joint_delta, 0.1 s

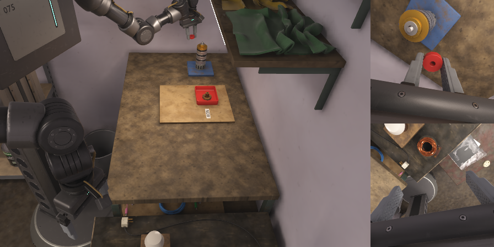R joints 102 41 -116 97 -71 7 145, 538 -333 285, 0 0 -100, 0 -100 0, 110. L joints 19 37 54 72 18 -106 64, 318 798 208, 7 12 -99, -61 -78 -14, 30. Torso joints 945. Base. Camera 880 -578 929, -28 68 -68, 91 42 4

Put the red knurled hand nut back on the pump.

R500500500499500500500500 L549547419415609498696470 B500500500
